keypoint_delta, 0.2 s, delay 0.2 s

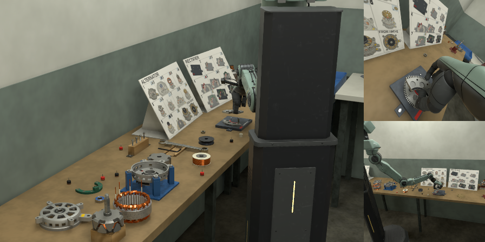R 258 815 2564, -10 99 -3, 9 4 100, 19, tips 23 30 129, 24 82 130, 8 54 75, -14 51 67. Base. Camera 884, 0 32 95, 100 0 0

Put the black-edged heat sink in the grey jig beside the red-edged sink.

R518526553501501518499499488t501515494i502485494m500500501r500500500 B500500500
